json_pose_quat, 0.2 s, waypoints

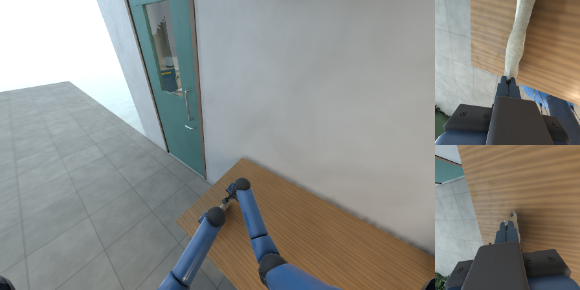R 620 -84 116, 34 15 -93, -57 -75 -33, 5. L 440 62 116, 21 26 -94, -60 -73 -33, 6. Base. Head 0 38. Camera 117 0 901, 79 0 -61, 0 -100 0
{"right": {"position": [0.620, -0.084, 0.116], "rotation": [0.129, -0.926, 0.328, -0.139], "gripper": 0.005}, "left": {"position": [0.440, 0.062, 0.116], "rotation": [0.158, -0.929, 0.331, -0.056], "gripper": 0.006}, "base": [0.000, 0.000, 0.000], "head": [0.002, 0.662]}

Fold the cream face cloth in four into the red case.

{"right": {"position": [0.611, -0.097, 0.104], "rotation": [0.138, -0.924, 0.329, -0.140], "gripper": 0.002}, "left": {"position": [0.428, 0.051, 0.103], "rotation": [0.171, -0.926, 0.331, -0.056], "gripper": 0.004}, "head": [-0.001, 0.662]}
